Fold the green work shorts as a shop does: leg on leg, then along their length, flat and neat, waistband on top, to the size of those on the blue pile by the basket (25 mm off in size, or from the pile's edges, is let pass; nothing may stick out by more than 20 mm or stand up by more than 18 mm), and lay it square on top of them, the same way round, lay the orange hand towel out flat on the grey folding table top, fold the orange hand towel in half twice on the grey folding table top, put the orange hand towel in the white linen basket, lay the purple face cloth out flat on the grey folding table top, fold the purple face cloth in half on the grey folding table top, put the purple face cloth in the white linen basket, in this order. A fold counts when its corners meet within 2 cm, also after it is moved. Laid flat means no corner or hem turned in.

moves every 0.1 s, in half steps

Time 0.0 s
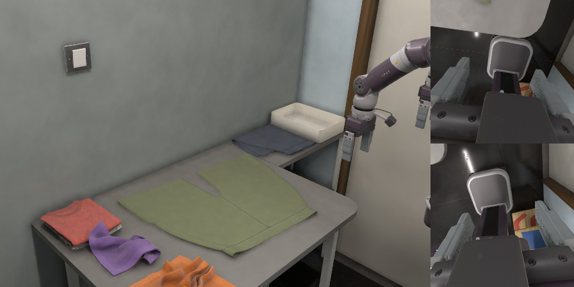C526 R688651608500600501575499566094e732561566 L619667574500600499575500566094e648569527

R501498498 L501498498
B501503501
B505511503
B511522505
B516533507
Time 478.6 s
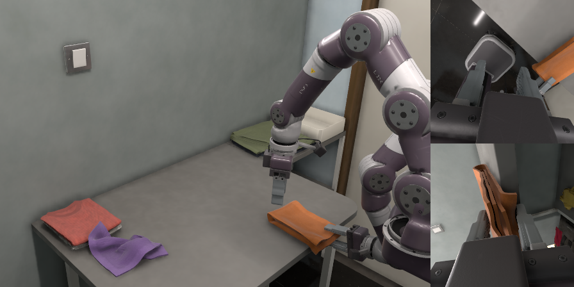C526 R597726548430521568515598485032e614650513 L547661497500600500525500597049e577549466

R502496501
R503496500502500501490
R503496500502500501490
R501496498500500500500
R501498498500500500492
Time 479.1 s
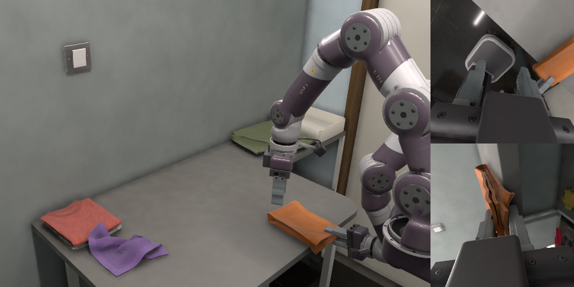C526 R596725549430521568515598485015e614649513 L547660497500600500525500597049e577549466

R501498498
hold
R503498500500500500492
R503498500500500500492
R501496498500500500497
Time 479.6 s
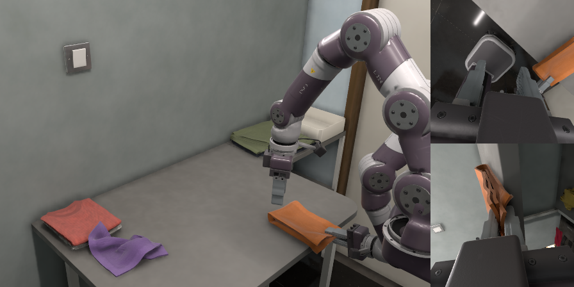C526 R597725549430521568515598485012e614649513 L547661497500600500525500597049e577549466

hold
R500498500500500500496
R502498501500500500490
hold
R501498498502500501494
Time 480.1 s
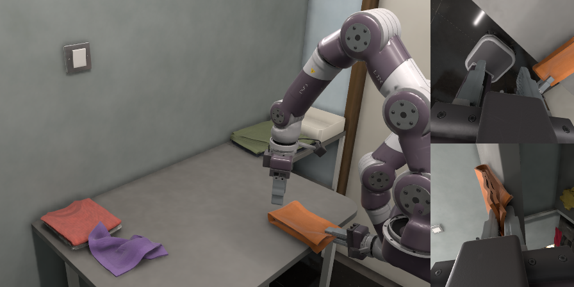C526 R597725549430522568516598485011e614648513 L547661497500600500525500597049e577549466

R501498498502500501494
R501498498502500501494
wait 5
R500496500500500500508
R500494500500500500510
R502492501500500500507
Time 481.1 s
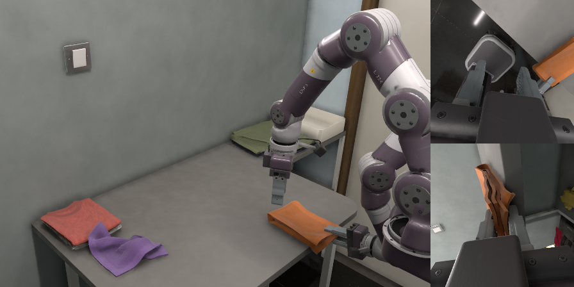C526 R596724549430522568515598485021e613648513 L547660497500600500525500597049e577549466

R503492500502500501508
R501494498
R500494500
hold
hold
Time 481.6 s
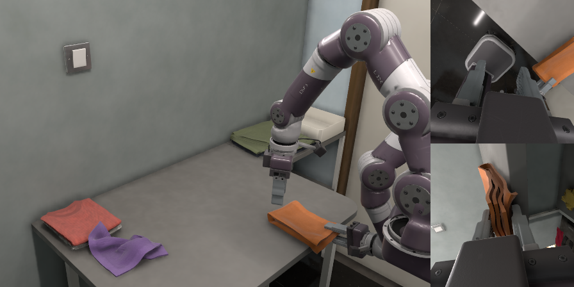C526 R596723549430521569515598486030e613647513 L547661497500600500525500597049e577549466

hold
R504498498
R507498495502500501500
R507498495503500503500
R505498494503500503500
R505498494502500504500
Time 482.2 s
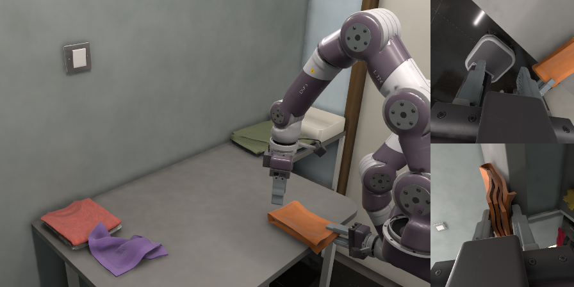C526 R597723548430519569513598487030e614648512 L547660497500600500525500597049e577549466

R505500497502500504500
R505500497503500503500
R507498495503500503500
R505498494503500503500
R505498494503500503500
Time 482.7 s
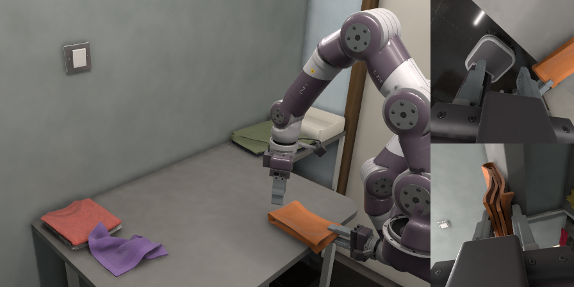C526 R598723547430515569511599489030e615651510 L547660497500600500525500597049e577549466

hold
hold
hold
hold
R503502500503500503508
R504504498505500504525
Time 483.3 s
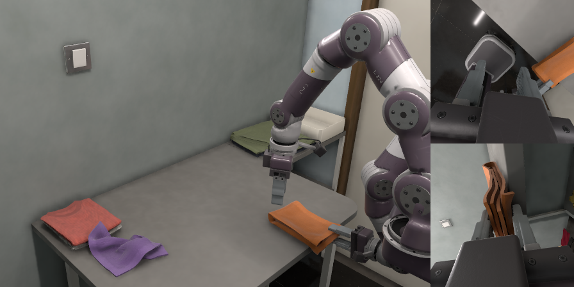C526 R599724547429513570509599491047e615652509 L547661497500600500525500597049e577549466

R503504497506500505500
R501506498505500507511
R500508500506498508500
R499508502508498507507
R496508505508500507500
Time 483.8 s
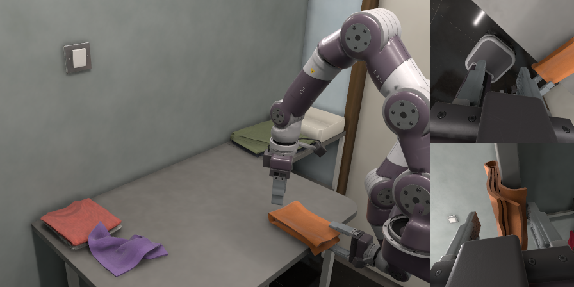C526 R598726547428504570503600497073e618658509 L547660497500600500525500597049e577549466

R495506506506500505503
R495502506503500505500
R495502506
R497502503502500501500
R502500501
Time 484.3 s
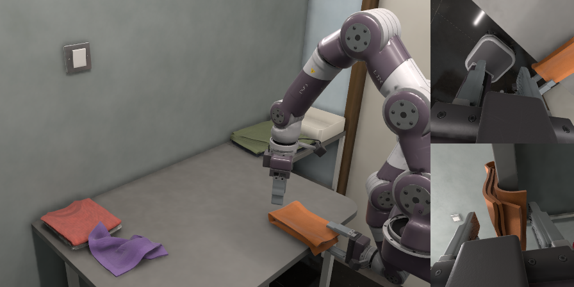C526 R597727548428500570500600500076e620661510 L547661497500600500525500597049e577549466

hold
hold
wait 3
R501496498500500500493
R503494497500500500490
R504494495
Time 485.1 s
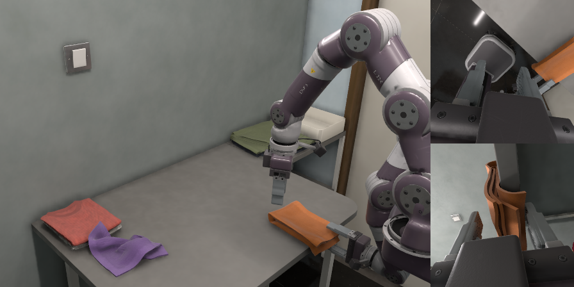C526 R597726548428500570500600500066e620661510 L547661497500600500525500597049e577549466

R505496497500500500497
R507496495
R507494495500500500496
R505494494
R504494495500500500497
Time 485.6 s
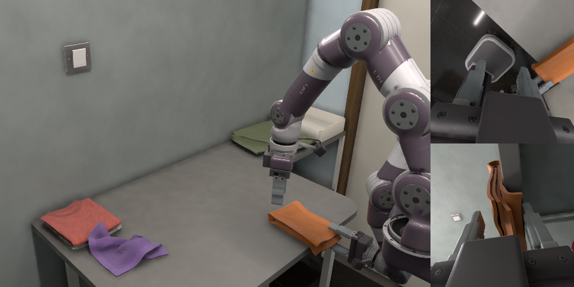C526 R598725547428501570500600500056e620660509 L547661497500600500525500597049e577549466

R505494497
R505494497500500500495
R504496495
R504494495502500501494
hold
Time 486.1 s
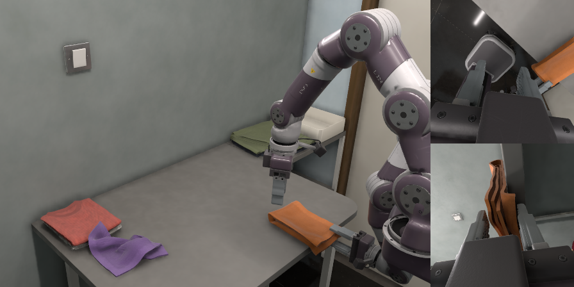C526 R599724546428500570500600500045e619659507 L547661497500600500525500597049e577549466

R504496498500500500487
R505494497
R504492495e491498495 Le499500502
R503494497e493500496
Re498502499
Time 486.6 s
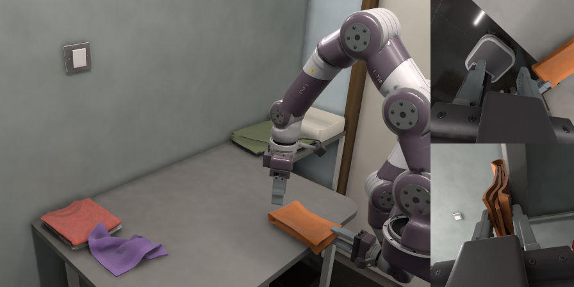C526 R600723546428501570500600500032e618659507 L547661497500600500525500597049e577548466

hold
hold
R501498498500500500494
R501500498498500499490
R502502501497500497490
R502502501497500497490
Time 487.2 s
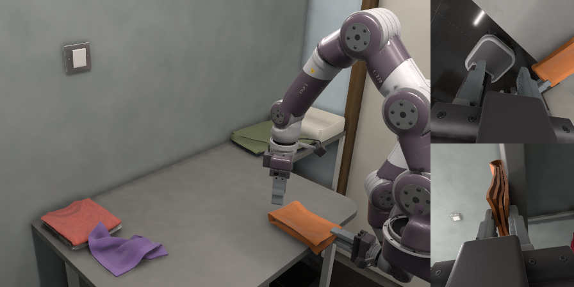C526 R600724546429502570502600498013e618658507 L547660497500600500525500597049e577548466

R500502500497500497490
R501502498497500497494
R501504498498500499494
R503504500498500499495
R503500500498500499495
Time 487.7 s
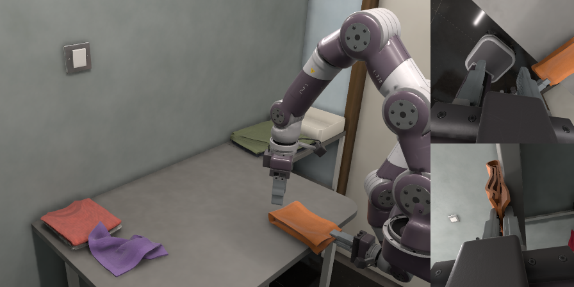C526 R599725546428505570503600497009e618658507 L547660497500600500525500597049e577548466

R503498500498500499495
hold
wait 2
R499494502498500499500
R497486503
R496478505497500497500
